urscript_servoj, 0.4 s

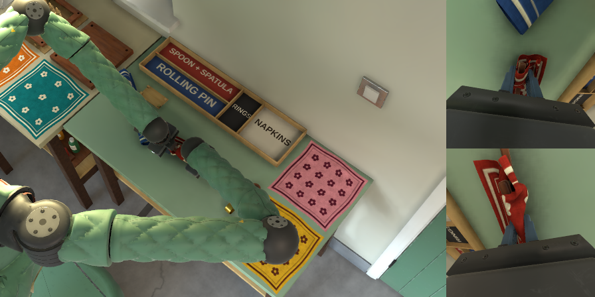R joints 86 69 -121 121 53 -58 -11, 607 -397 29, 23 -5 -97, -95 20 -24, 16. L joints 94 -5 -127 97 71 -53 11, 627 -246 25, 24 -5 -97, 95 -19 25, 22. Torso joints 732. Base. Camera -161 -813 1809, 43 19 -88, 42 -91 0
servoj([1.5005, 1.1970, -2.1137, 2.1200, 0.9185, -1.0123, -0.1996]) # right
rq_move(219) # right
servoj([1.6448, -0.0900, -2.2204, 1.6949, 1.2394, -0.9296, 0.1922]) # left
rq_move(203) # left
set_torso([0.732])
set_base([0.000, 0.000, 0.0000])

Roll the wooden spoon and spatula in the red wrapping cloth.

rq_move(228) # right
servoj([1.6586, -0.0834, -2.2100, 1.7146, 1.2460, -0.9413, 0.1971]) # left
set_base([0.000, 0.000, 0.0001])
